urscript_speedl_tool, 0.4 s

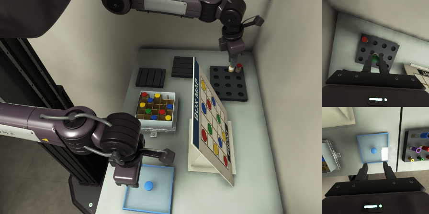R -94 566 203, -1 100 0, -11 0 -99, 46. L 242 590 638, 20 98 2, 10 0 -99, 19. Base. Camera 708, -4 80 59, 100 5 0

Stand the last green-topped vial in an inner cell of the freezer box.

speedl(in_tool([-0.001, 0.000, 0.000, 0.00, 0.00, 0.00]), a=5) # right
rq_move(149) # right
speedl(in_tool([-0.238, 0.031, -0.049, -0.03, 0.00, 0.17]), a=5) # left
rq_move(221) # left
set_base([0.000, 0.000, 0.000])
